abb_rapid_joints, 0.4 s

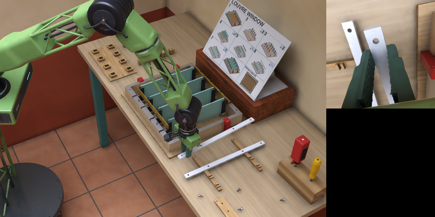R joints 16 54 97 0 30 130, 879 -229 68, 0 0 -100, -56 83 0, 19. Torso joints 749. Base. Camera 809 -1462 1493, -1 73 -69, 100 1 -1
MoveAbsJ [15.6,53.8,96.8,-0.3,29.5,130.4], vmax, fine, tool0;
g_MoveTo 19.3;
Set_torso [749.0];
Set_base [0.0,0.0,0.0];

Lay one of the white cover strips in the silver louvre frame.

MoveAbsJ [14.8,48.4,99.0,0.7,32.3,118.2], vmax, fine, tool0;
g_MoveTo 0.0;
